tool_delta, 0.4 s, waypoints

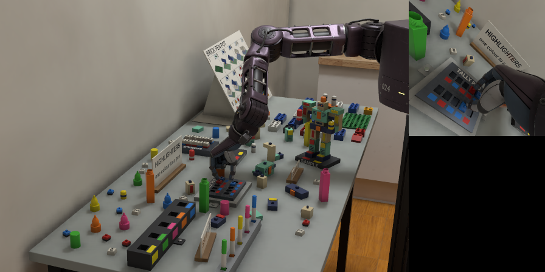R 60 696 1571, 12 99 -5, -93 13 34, 15, tips 13 20 105, 13 59 106, 5 36 62, -8 34 56, -18 33 50. Base. Camera 1519, 0 35 94, 100 -1 0

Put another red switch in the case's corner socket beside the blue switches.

R536422473486496451501t500499500i500499500m500500499r500500499l500500500 B500500500
